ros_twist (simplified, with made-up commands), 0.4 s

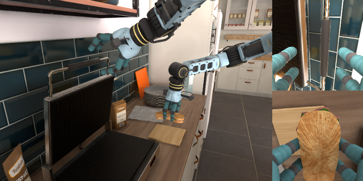R 494 -224 145, 10 0 -99, 11 99 1, 42, tips 18 -28 131, 19 31 131, -19 29 131, -19 -28 131. L 655 99 453, 87 -5 -49, 49 -2 87, 61, tips 19 39 131, 19 -39 131, -19 -39 131, -19 38 131. Camera 342 596 540, 36 -88 -31, -93 -37 -1

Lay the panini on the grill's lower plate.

right_twist: {linear: {x: 0.122, y: 0.201, z: 0.019}, angular: {x: 0.03, y: -0.17, z: 0.38}}
right_gripper: {position: 0.028}
right_thumb: {thumb_x: 0.000, thumb_y: 0.000, thumb_z: 0.000}
right_index: {index_x: 0.000, index_y: 0.003, index_z: 0.002}
right_middle: {middle_x: 0.000, middle_y: 0.000, middle_z: 0.000}
right_ring: {ring_x: 0.000, ring_y: 0.000, ring_z: 0.000}
left_twist: {linear: {x: 0.001, y: 0.001, z: -0.001}, angular: {x: 0.00, y: 0.00, z: 0.00}}
left_gripper: {position: 0.062}
left_thumb: {thumb_x: 0.000, thumb_y: 0.000, thumb_z: 0.000}
left_index: {index_x: 0.000, index_y: 0.000, index_z: 0.000}
left_middle: {middle_x: 0.000, middle_y: 0.000, middle_z: 0.000}
left_ring: {ring_x: 0.000, ring_y: 0.000, ring_z: 0.000}
